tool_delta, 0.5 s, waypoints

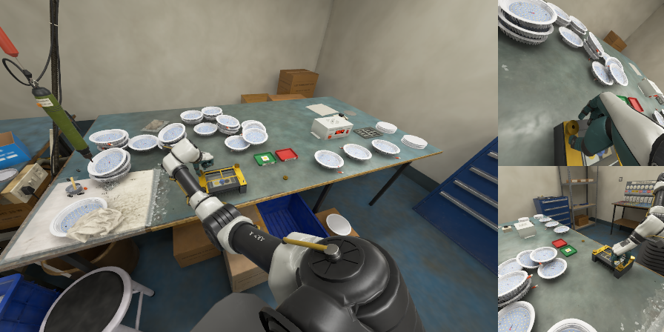R -197 558 594, 0 100 0, 26 0 97, 21, tips 17 21 125, 15 70 125, 6 43 74, -10 40 66, -21 39 59. Base. Head -45 38. Camera 643, 3 66 75, 100 -5 0

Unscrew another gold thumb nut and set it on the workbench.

R513491499500500500479t499521495i502481495m500500497r500500498l501501498 B500500500
